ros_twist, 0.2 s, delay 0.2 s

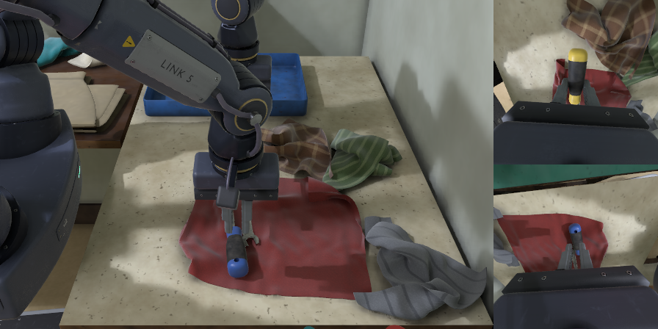R 447 -163 103, 1 12 -99, -99 12 0, 13. L 476 88 127, 0 0 -100, 99 -17 0, 28. Base. Camera 398 -712 611, 9 80 -59, 99 -11 0

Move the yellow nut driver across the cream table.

right_twist: {linear: {x: 0.000, y: 0.000, z: 0.000}, angular: {x: 0.00, y: 0.00, z: 0.00}}
right_gripper: {position: 0.013}
left_twist: {linear: {x: 0.038, y: -0.052, z: -0.042}, angular: {x: 0.03, y: 0.00, z: 0.04}}
left_gripper: {position: 0.022}
cmd_vel: {linear: {x: 0.000, y: 0.000}, angular: {z: 0.00}}
